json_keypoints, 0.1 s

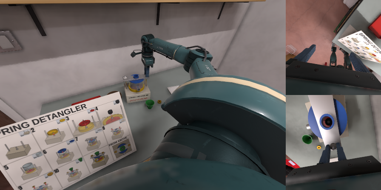R 463 -579 175, 1 1 -100, 79 -61 0, 21. L 463 230 390, 0 0 -100, 0 -100 0, 110. Base. Head -51 41. Camera 82 -65 552, 47 -58 -66, -78 -63 0
{"right": {"points": [462.7, -579.9, 295.3, 447.3, -566.3, 175.4, 479.6, -591.2, 175.3]}, "left": {"points": [463.3, 230.2, 509.8, 463.4, 165.1, 389.9, 463.3, 295.1, 389.8]}, "base": [0.0, 0.0, 0.000], "head": [-0.893, 0.723]}

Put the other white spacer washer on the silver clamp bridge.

{"right": {"points": [462.9, -580.0, 294.1, 442.5, -562.7, 174.1, 484.3, -594.9, 174.0]}, "left": {"points": [463.6, 229.9, 509.8, 463.6, 164.9, 389.8, 463.6, 294.9, 389.8]}, "base": [-0.2, -0.1, 0.000], "head": [-0.890, 0.722]}
